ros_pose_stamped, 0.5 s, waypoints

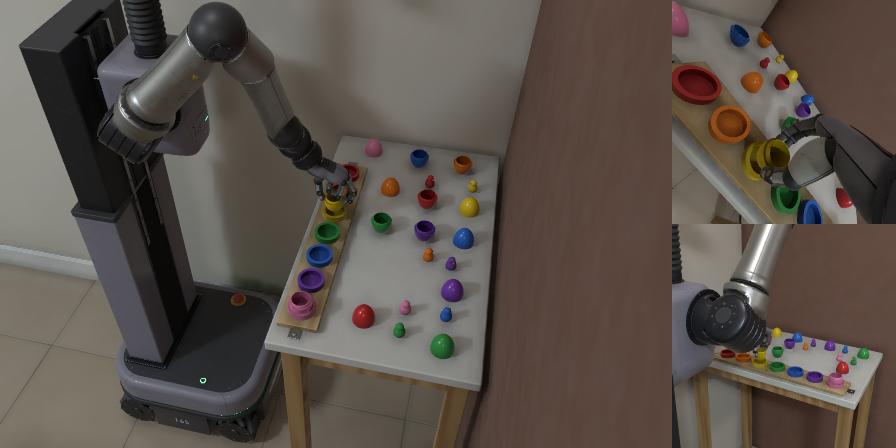R 412 -7 881, 0 0 -100, 100 8 0, 36, tips 12 15 104, 20 64 105, 5 64 105, -8 35 47. Base. Camera 646 -999 1796, -16 70 -70, 97 23 0
pose: {position: {x: 0.4119, y: -0.0073, z: 0.8811}, orientation: {x: -0.679, y: -0.734, z: -0.001, w: 0.002}}
gripper: {position: 0.0364}
thumb: {thumb_x: 0.0125, thumb_y: 0.0148, thumb_z: 0.1044}
index: {index_x: 0.0197, index_y: 0.0636, index_z: 0.1051}
middle: {middle_x: 0.0051, middle_y: 0.0640, middle_z: 0.1052}
ring: {ring_x: -0.0082, ring_y: 0.0349, ring_z: 0.0472}
base: {forward: 0.0000, left: 0.0000, turn_left: 0.000}

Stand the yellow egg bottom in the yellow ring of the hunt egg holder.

pose: {position: {x: 0.4119, y: -0.0064, z: 0.8687}, orientation: {x: -0.678, y: -0.735, z: -0.001, w: 0.000}}
gripper: {position: 0.0218}
thumb: {thumb_x: 0.0129, thumb_y: 0.0255, thumb_z: 0.1032}
index: {index_x: 0.0190, index_y: 0.0581, index_z: 0.1044}
middle: {middle_x: 0.0050, middle_y: 0.0584, middle_z: 0.1040}
ring: {ring_x: -0.0082, ring_y: 0.0359, ring_z: 0.0473}
base: {forward: -0.0002, left: -0.0002, turn_left: 0.000}
